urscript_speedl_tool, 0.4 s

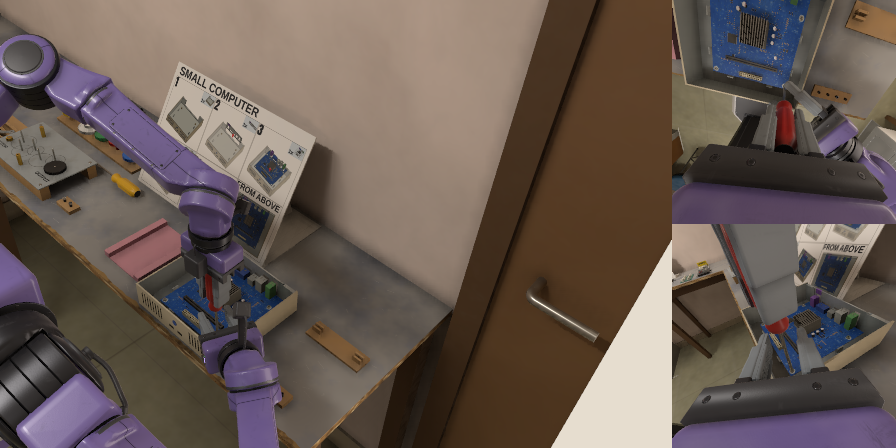R -140 885 742, -40 31 86, 91 1 42, 36. L -139 815 738, -1 100 0, 80 0 -61, 24. Base. Camera 974, 5 66 75, 100 -8 0

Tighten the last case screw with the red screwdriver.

speedl(in_tool([0.000, 0.000, 0.000, 0.00, 0.00, 0.00]), a=5) # right
rq_move(157) # right
speedl(in_tool([0.006, -0.009, -0.001, 0.00, 0.00, 0.00]), a=5) # left
rq_move(223) # left
set_base([0.000, 0.000, 0.000])
